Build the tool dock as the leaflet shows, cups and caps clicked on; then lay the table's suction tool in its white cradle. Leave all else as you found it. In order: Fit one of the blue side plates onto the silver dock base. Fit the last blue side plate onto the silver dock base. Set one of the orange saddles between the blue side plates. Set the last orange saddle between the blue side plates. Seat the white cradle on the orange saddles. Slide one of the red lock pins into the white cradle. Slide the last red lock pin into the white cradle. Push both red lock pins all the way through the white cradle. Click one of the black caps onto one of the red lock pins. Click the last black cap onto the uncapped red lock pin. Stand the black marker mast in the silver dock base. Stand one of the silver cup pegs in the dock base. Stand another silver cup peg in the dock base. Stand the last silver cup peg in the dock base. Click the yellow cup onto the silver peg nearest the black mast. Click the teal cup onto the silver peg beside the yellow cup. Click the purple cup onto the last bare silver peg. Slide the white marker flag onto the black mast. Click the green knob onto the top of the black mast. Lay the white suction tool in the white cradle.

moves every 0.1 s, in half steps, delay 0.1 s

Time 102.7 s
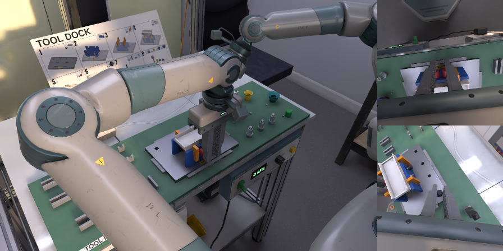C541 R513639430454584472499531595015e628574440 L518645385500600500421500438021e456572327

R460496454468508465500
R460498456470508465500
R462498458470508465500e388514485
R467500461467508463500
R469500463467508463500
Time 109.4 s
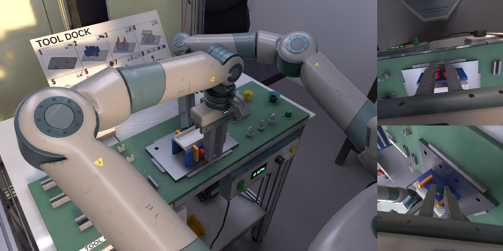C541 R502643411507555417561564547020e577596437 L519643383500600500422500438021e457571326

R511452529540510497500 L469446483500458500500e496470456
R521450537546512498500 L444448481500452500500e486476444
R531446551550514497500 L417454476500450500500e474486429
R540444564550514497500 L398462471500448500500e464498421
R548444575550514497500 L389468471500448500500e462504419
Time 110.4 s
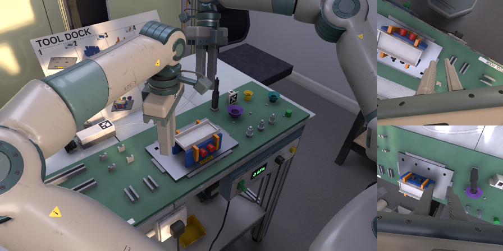C541 R516623435500593463572526564032e594566428 L488628374501600500476501403021e448567301

R550462575548512498500e546464486 L394478472500448500500e481510447
R539476560544512498500e540470487 L394478472500448500500
R526490542540510497500e531482493 L394478472500448502500
R517500528532508498500e520490499 L394478472498448502500
R511508514522506498500e513500504 L394478472500448502500
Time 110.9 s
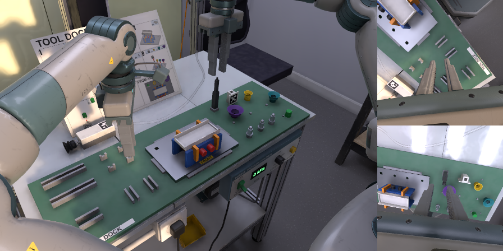C541 R524618448500600492578505563032e604558425 L466624370501600501512500401021e444569289

R505512507514504500500 L392480472500450502500
L385478471500450502500
L381480468500450500500
L389486471500450500500
L408494475498454502500e494508489
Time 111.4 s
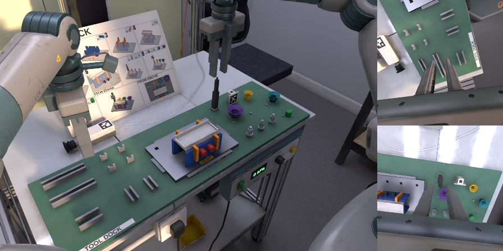C541 R524620449500600500579500561032e606558425 L444620364501600501545500411021e441571281

L438502482498460502500e499502494
L464506490498466502500
L483510495500476502500
L493514497500486502500
hold
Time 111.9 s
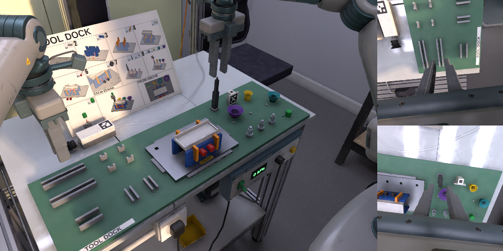C541 R524620449500600500579500561032e607558425 L433621362500600500565500424021e441572279

L502506500
hold
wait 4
L504498501
hold
hold
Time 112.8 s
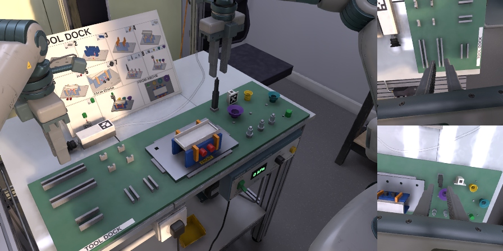C541 R524620449500600500579500561032e606558425 L433623362500600500567500425021e440573278

hold
L504496499
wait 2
R502522500
R502548500
R502572500
R502582502
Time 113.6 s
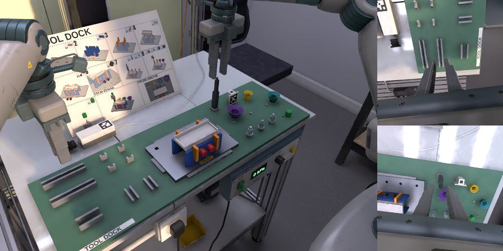C541 R524622449500600500579500561032e607558426 L433622362500600500567500425021e440573279

R502582502
R502574500
R502560500
R502544498
R502526500
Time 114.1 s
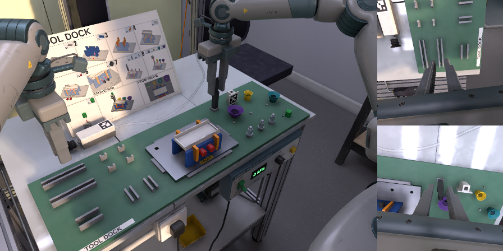C541 R524638449500600500579500561032e607564430 L433622362500600500567500425021e440573279

R502512500
hold
hold
hold
R502500500500500500468
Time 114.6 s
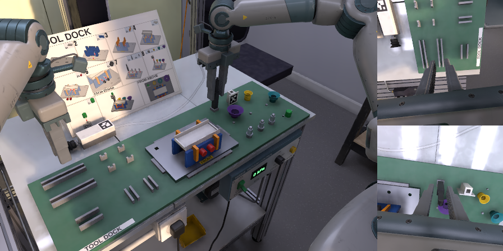C541 R524641449500600500579500561032e607565431 L433622362500600500567500425021e440573279

hold
hold
hold
R504488499
R504468499
R491450485
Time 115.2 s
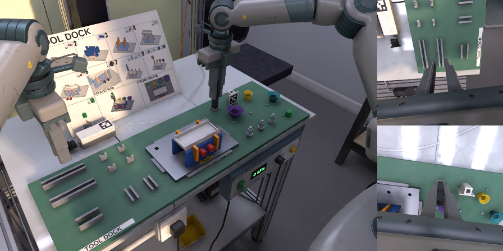C541 R524641450501600500579500561015e607565431 L433622362500600500567500425021e440573279

R471442462
R448448436
R428464415
R416480401
R410492394
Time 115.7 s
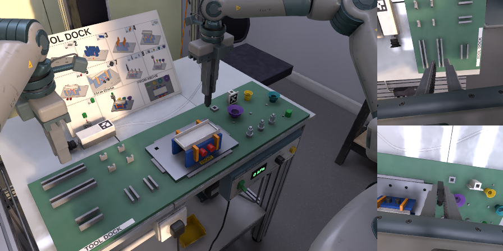C541 R516632440501600500579499561015e602561427 L433622362500600500567500425021e440573279

R410496392
R410498392
R408498392e407500443
R408498390e404502438
R410500394e406506435
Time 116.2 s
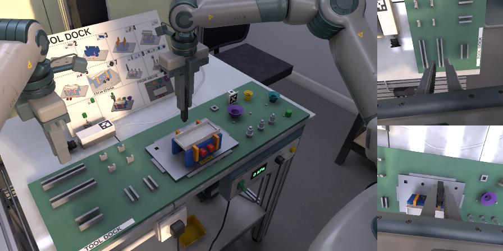C541 R497631419501600500579499561015e584559417 L433622362500600500567500425021e440573279

R415502397e410512437
R428510411e421516445
R443520427
R461528450
R479530473
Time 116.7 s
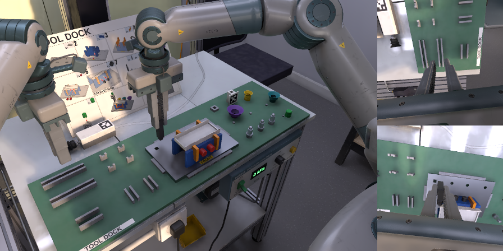C541 R481633401501600500579499561015e568561405 L433622362500600500567500425021e440573279

R492524489
hold
hold
hold
hold
hold
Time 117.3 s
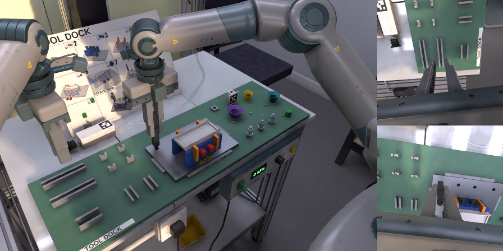C541 R479637399500600500579500561015e565562404 L433622362500600500567500425021e440573279

hold
hold
R504498501
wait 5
R504502497
R504506497
R504510499
R504512499
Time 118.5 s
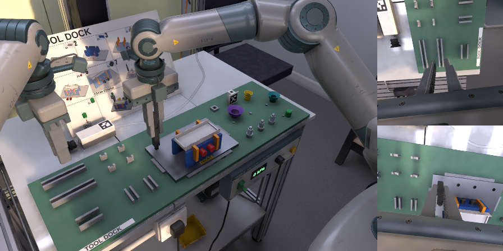C541 R480638399500600500579500561015e565563404 L433622362500600500567500425021e440573279

R504512499
R504512499
R504512499
hold
R502504500
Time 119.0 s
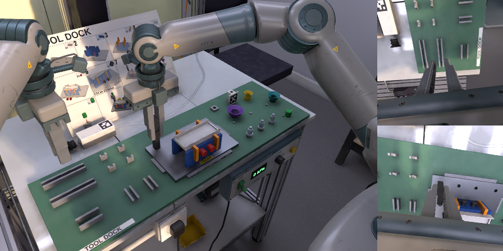C541 R480641399500600500579500561015e565563405 L433622362500600500567500425021e440573279

R502502500
hold
hold
R502502500500500500514
hold
hold
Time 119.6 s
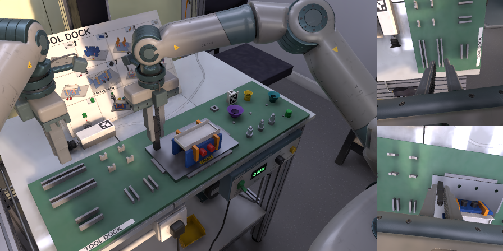C541 R480641399500600500579500561029e564564405 L433622362500600500567500425021e440573279

hold
R504484499
R504464499
R504444499
R504430499
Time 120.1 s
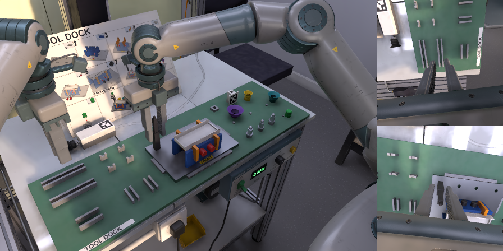C541 R480640399501600500579500561029e565563405 L433622362500600500567500425021e440573279

R504424499
R504422499
R510422500
R523418504
R551432511
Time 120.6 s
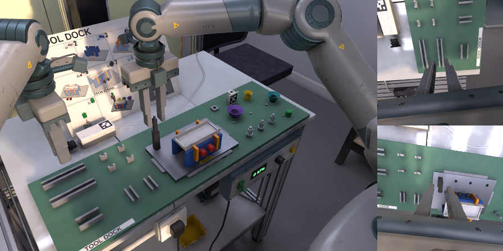C541 R480626399500600500579500561029e565560402 L433622362500600500567500425021e440573279

R585462522e578460527
R615496529
R629520532
R633534532
R633540532
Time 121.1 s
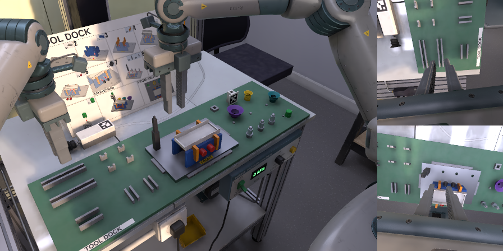C541 R495619403500600500579500561029e581552407 L433622362500600500567500425021e440572279

R633542532
R635544531e620500550
R635544531e622504546
R635544531e621508542
R631544530e617514541
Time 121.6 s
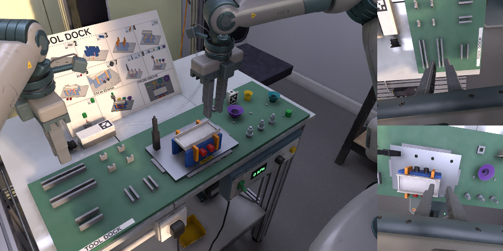C541 R521628409500600500579500561029e606550417 L433622362500600500567500425021e440573279

R625544529e612520535
R610544526e597524532
R591544521e578524527
R563540513e552522521
R538536508e527518518
